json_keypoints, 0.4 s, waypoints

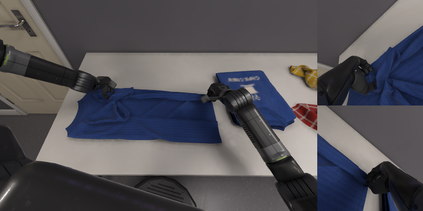R 557 -113 855, 19 5 -98, 95 24 19, 0, tips 17 45 122, 22 57 126, 4 54 125, -12 50 122, -27 51 109. L 460 386 851, 0 0 -100, -99 -17 0, 34, tips 15 -24 124, 21 -72 125, 4 -73 125, -12 -71 122, -27 -74 109. Base. Head 15 54. Camera 67 20 1425, 55 15 -82, 26 -97 0
{"right": {"points": [534.3, -118.2, 972.5, 547.2, -115.0, 852.9, 566.2, -110.1, 856.7], "thumb": [16.7, 45.1, 122.2], "index": [22.2, 57.3, 125.8], "middle": [4.2, 53.9, 124.6], "ring": [-12.4, 50.1, 121.7], "little": [-27.2, 51.5, 109.2]}, "left": {"points": [459.3, 385.3, 971.3, 433.1, 381.0, 851.2, 486.0, 390.1, 851.3], "thumb": [15.3, -23.7, 124.1], "index": [21.2, -71.6, 125.4], "middle": [4.0, -73.4, 125.1], "ring": [-12.5, -71.2, 121.7], "little": [-27.3, -73.6, 109.4]}, "base": [0.0, 0.0, 0.000], "head": [0.260, 0.950]}

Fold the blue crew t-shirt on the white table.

{"right": {"points": [534.2, -118.2, 972.1, 547.2, -115.0, 852.5, 566.2, -110.1, 856.3], "thumb": [19.1, 69.8, 109.1], "index": [19.8, 38.1, 117.6], "middle": [4.5, 47.1, 121.3], "ring": [-12.4, 50.5, 121.7], "little": [-27.1, 51.4, 109.3]}, "left": {"points": [459.6, 384.9, 965.7, 432.3, 380.5, 845.7, 487.3, 389.9, 845.8], "thumb": [14.7, -21.8, 124.6], "index": [21.2, -72.1, 125.4], "middle": [4.0, -72.1, 125.3], "ring": [-12.5, -73.1, 121.7], "little": [-27.0, -75.2, 109.4]}, "base": [0.1, 0.0, 0.000], "head": [0.258, 0.950]}
